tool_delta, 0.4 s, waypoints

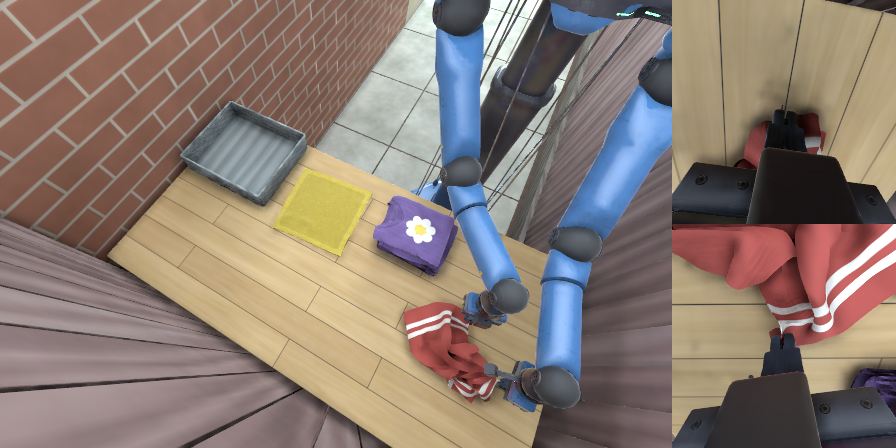R 347 911 127, -2 100 -5, -94 0 34, 2. L 409 913 -45, 3 100 -4, -53 -2 -85, 2. Base. Camera 977, -3 91 41, 100 3 0

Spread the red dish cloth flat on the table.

R501501494500500500503 L500499494500500500502 B500500500
